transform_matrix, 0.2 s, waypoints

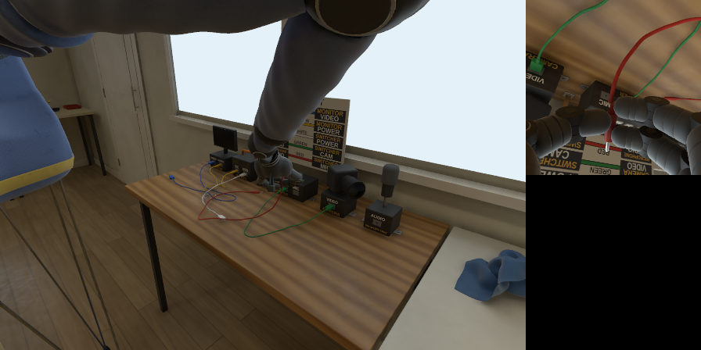R 580 -530 152, 69 7 -72, -17 98 -7, 1, tips 0 -14 159, 15 10 160, -15 9 160. Base. Camera -228 -840 540, 84 39 -38, 42 -91 -1
matrix: -0.702 -0.174 0.690 0.580 -0.177 0.982 0.067 -0.530 -0.689 -0.075 -0.721 0.152; gripper: 0.001; thumb: 0.000 -0.014 0.159; index: 0.015 0.010 0.160; middle: -0.015 0.009 0.160
base: 0.000 0.000 0.000

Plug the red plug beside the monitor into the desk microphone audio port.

matrix: -0.745 -0.025 0.667 0.569 -0.056 0.998 -0.026 -0.624 -0.665 -0.056 -0.745 0.132; gripper: 0.000; thumb: 0.000 0.001 0.149; index: 0.015 -0.001 0.153; middle: -0.015 -0.004 0.152
